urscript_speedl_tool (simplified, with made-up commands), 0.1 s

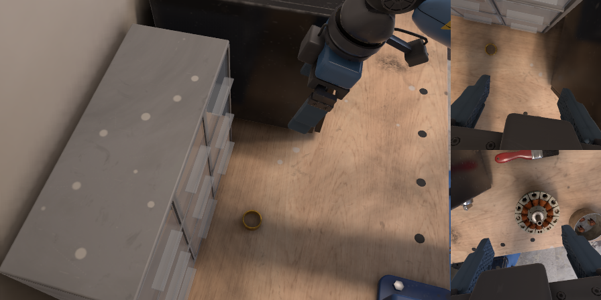R 373 473 969, 0 100 0, 26 0 97, 94. L 107 471 363, -26 96 7, 26 0 97, 94. Camera 737, -2 87 50, 100 3 0

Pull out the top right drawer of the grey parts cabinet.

right: speedl(in_tool([0.000, 0.000, 0.000, 0.00, 0.00, 0.00]), a=5)
right: rq_move(0)
left: speedl(in_tool([0.140, -0.038, 0.066, 0.02, 0.66, 0.00]), a=5)
left: rq_move(0)
